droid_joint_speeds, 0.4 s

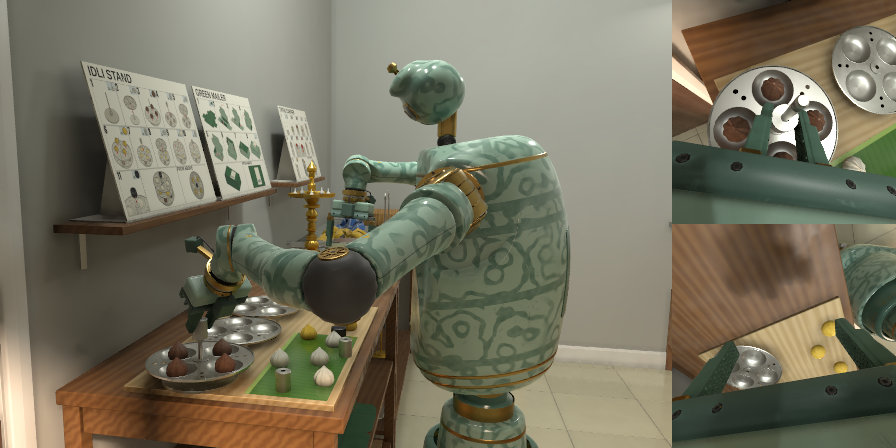R joints 78 93 -63 130 -113 101 108, 361 -371 169, 8 16 -98, -98 21 -4, 110. L joints 64 67 -61 120 83 -62 33, 527 242 119, 52 -38 -77, -59 -81 1, 25. Torso joints 270. Base. Camera 73 1203 448, 20 -97 -14, -98 -20 1

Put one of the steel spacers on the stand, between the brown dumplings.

[0.09, -0.79, -0.15, -0.09, -0.44, 0.11, 0.44, 0.00, -0.18, -0.06, -0.05, -0.09, -0.24, 0.20, -0.07, 0.63, -0.001, 0.000, 0.000, 0.000]
